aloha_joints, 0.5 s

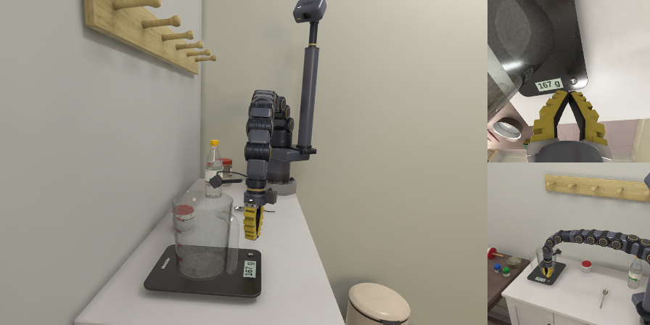R joints -28 28 -13 4 2 24 109, 413 434 918, 7 8 -99, -82 -56 -11, 0. Camera 750 921 1189, -52 -83 -20, -85 53 4
[-0.492, 0.497, -0.219, 0.072, 0.028, 0.415, 1.896, 0.00]

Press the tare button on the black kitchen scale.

[-0.496, 0.508, -0.216, 0.072, 0.013, 0.404, 1.897, 0.00]
